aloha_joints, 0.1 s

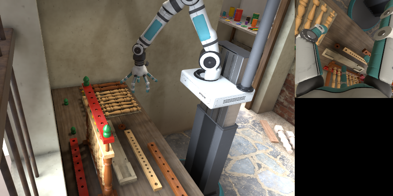R joints 37 21 128 -1 35 -110, 372 -239 269, -5 3 -100, 28 96 1, 132, tips 0 -75 147, 113 -37 129, 43 60 147, -43 60 147, -113 -37 129. Torso joints 866. Base. Camera 891 992 1004, -36 -77 -52, -92 38 7
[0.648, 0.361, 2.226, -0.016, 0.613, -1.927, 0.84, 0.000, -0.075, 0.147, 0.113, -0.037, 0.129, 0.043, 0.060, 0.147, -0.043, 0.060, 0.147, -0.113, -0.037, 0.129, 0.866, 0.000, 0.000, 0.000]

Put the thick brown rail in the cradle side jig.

[0.538, 0.373, 2.288, 0.001, 0.568, -1.674, 0.74, 0.000, -0.070, 0.147, 0.113, -0.037, 0.129, 0.037, 0.051, 0.147, -0.037, 0.051, 0.147, -0.113, -0.037, 0.129, 0.866, 0.000, 0.000, 0.000]
